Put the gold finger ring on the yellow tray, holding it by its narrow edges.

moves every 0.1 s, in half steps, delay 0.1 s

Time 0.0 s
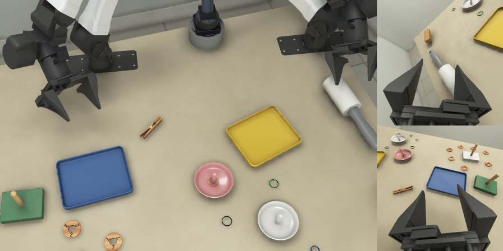C558 R447713389542547422422475443075 L604714412505549413427561530075

hold
R505500495495492509500
R513498490487480524495
R526496486477468537500
R542494482470460548495
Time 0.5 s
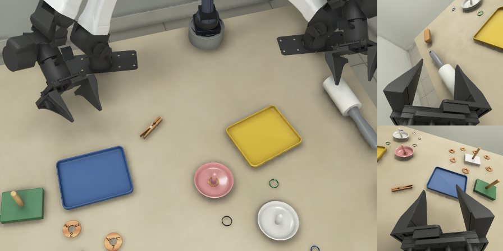C558 R449713389545547424430465438070 L604714412505549413427561530075

R553492477467456553500
R560490468465454555495
R566490463465452555500
R572492462465452557496
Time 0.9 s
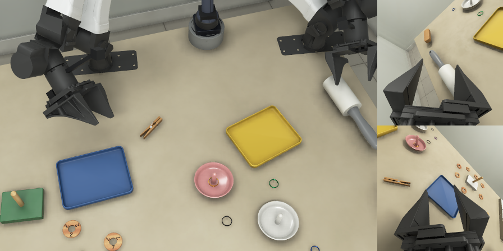C558 R461712384552547428467434433060 L604714412505549413427561530075

R574496464463450557500
R572496466463450557495
R571498471465450555500
R574498476467448555495
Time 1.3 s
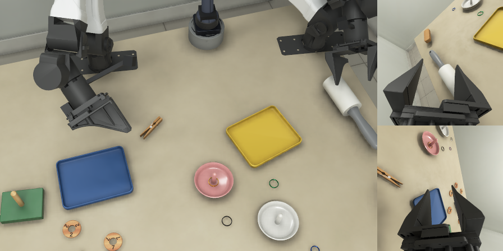C558 R476712378556551435515416447051 L604714412505549413427561530075

R576502478467448557500
R578506478467448557500
R578510478467450555500
R578516476467450555500
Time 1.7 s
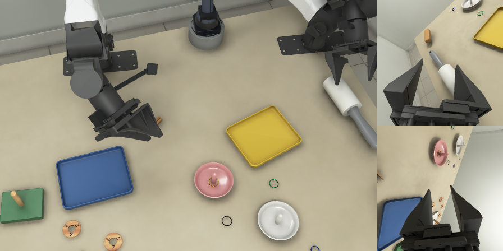C558 R491712373557558442559422480046 L604714412505549413427561530075

R576520478469450555500
R576524478469450556500
R572528480469450556500
R566534483469450555500
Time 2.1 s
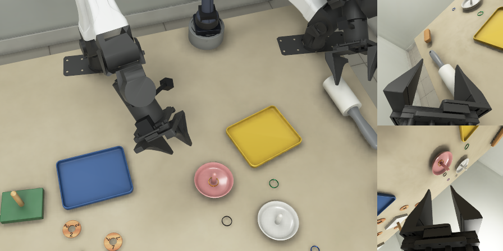C558 R506715368553566446583449520046 L604714412505549413427561530075

R557536487470454550500
R547532488474458546500
R535524491477464541500
R527518492479466539500
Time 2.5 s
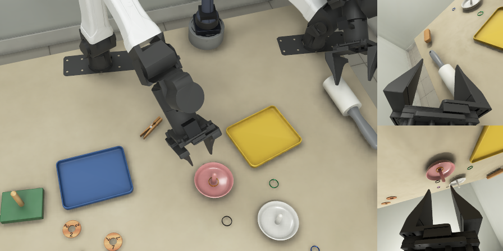C558 R516721365547571448583483553046 L604714412505549413427561530075

R518512496486476528500
R508506497494488515500
R502504500
hold
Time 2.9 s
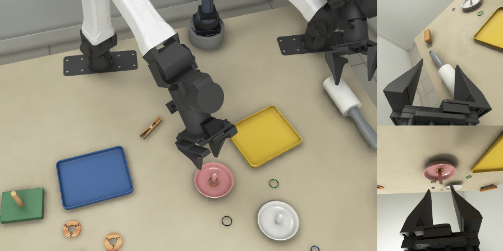C558 R519722365544573447577500564046 L604714412505549413427561530075

R502504500501500504494
R509510491500500500500
R521518477499502494500
R527536472499502490500
R522556481501500492500
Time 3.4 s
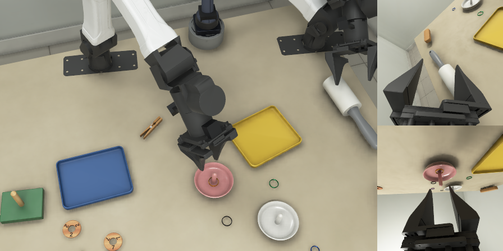C558 R520724363544573447577499564040 L604714412505549413427561530075

R511560489
R499554496502500500500
R496540499
hold
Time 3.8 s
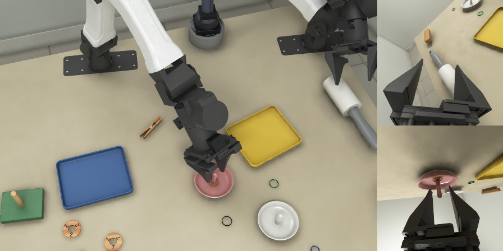C558 R524733360547570446577497564040 L604714412505549413427561530075

hold
hold
R494522501502500502496
R494528501
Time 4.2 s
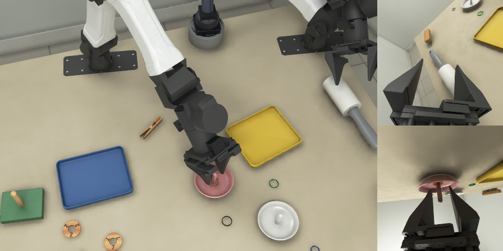C558 R524734360547570447577497564040 L604714412505549413427561530075

R494528501
R496524499
R496520499
R496520501
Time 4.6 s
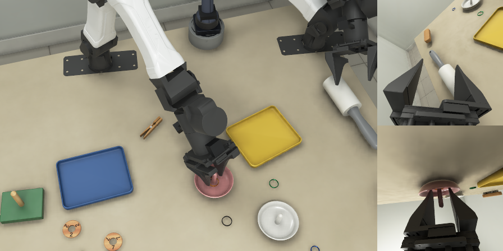C558 R523737360547571447577497564036 L604714412505549413427561530075

hold
hold
R494520503503500504464
hold
hold
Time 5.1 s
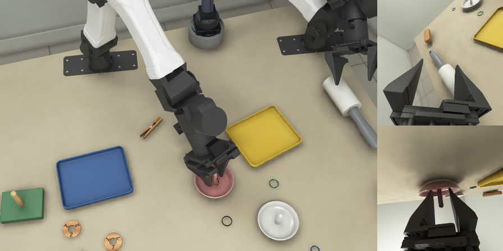C558 R524737360547570446577497564036 L604714412505549413427561530075

hold
R493522505504498503500
hold
hold
R493522507504500503534
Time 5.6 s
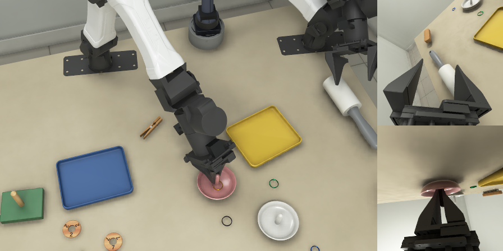C558 R524737360547569446577498564009 L604714412505549413427561530075

hold
R493522505
hold
R495514507
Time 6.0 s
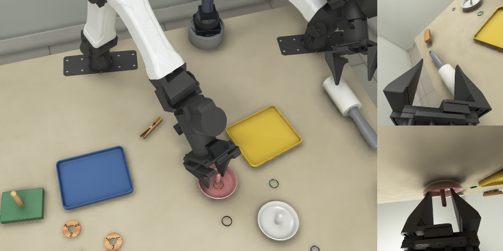C558 R524737360547570446577498564043 L604714412505549413427561530075

R499488506502500500500
R501458504499500496500
R499440504499502494500
R503432504499500492500
R502440500
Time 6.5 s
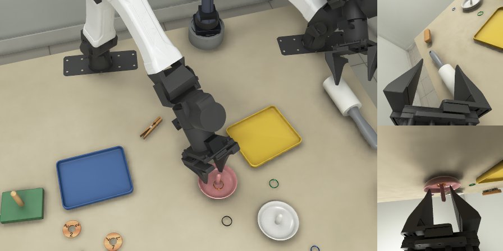C558 R523732361547570446577497563043 L604714412505549413427561530075

R504454501
R502470500
hold
hold
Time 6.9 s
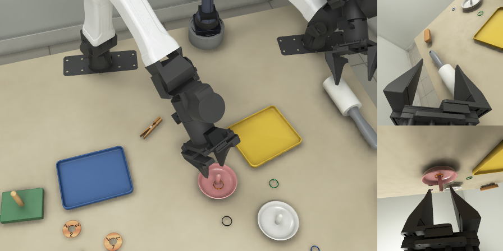C558 R523727362548569446577496564043 L604714412505549413427561530075

R512496486499500496496
R521508477
R525518473
R517526480
R505534491504500499500
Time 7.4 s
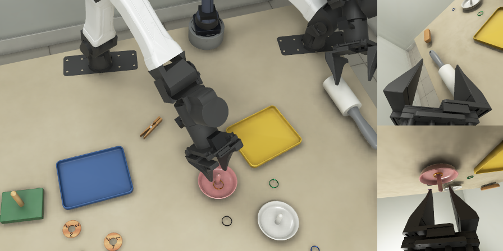C558 R525729359549568446577496564039 L604714412505549413427561530075

R498536500504502501500
R496528503
hold
hold
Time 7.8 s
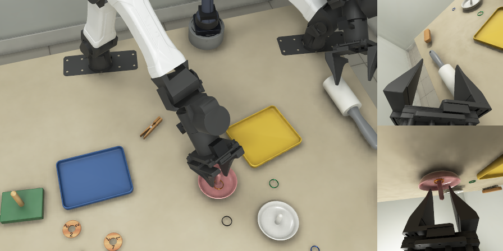C558 R526733358548569446577495564039 L604714412505549413427561530075

R496514503504500501500
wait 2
R497524504504500501494
R499534504
R499536504503500504500
R498530500
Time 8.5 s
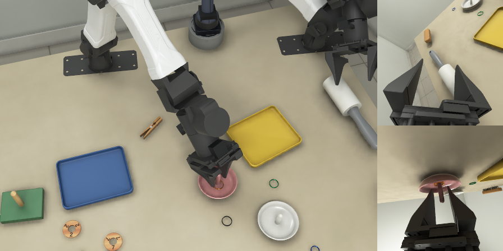C558 R526735359549569447577495564033 L604714412505549413427561530075

R496524501
R498524502
R497524504
hold
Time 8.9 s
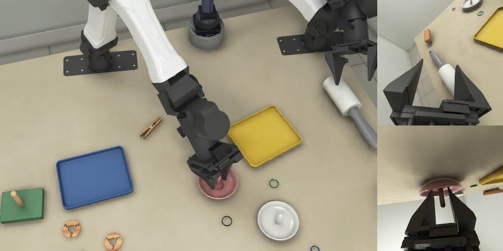C558 R526737358549569446577495564033 L604714412505549413427561530075

hold
R500518500502500502500
R508512497
R507510495
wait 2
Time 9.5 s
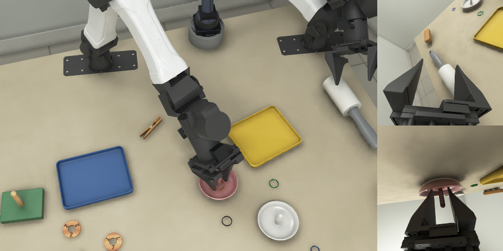C558 R527737357549569446577495564033 L604714412505549413427561530075

hold
R502510502502500502467
hold
hold
hold
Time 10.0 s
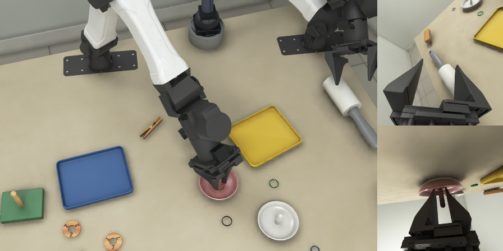C558 R527737357549569446577495564023 L604714412505549413427561530075

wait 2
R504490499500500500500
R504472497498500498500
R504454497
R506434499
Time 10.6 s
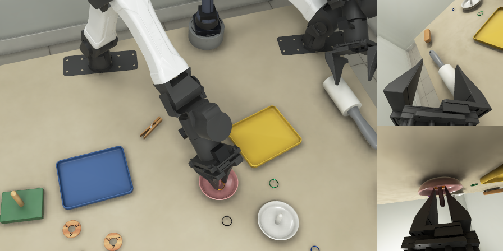C558 R527736357549569447577495564022 L604714412505549413427561530075

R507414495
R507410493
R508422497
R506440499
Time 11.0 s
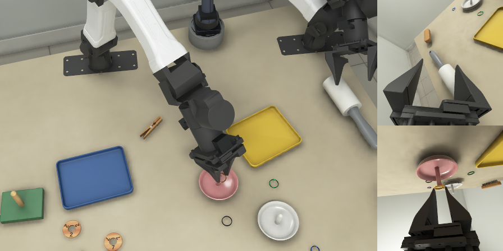C558 R527724357549569446577495564023 L604714412505549413427561530075

R504462501
R504474501
hold
hold
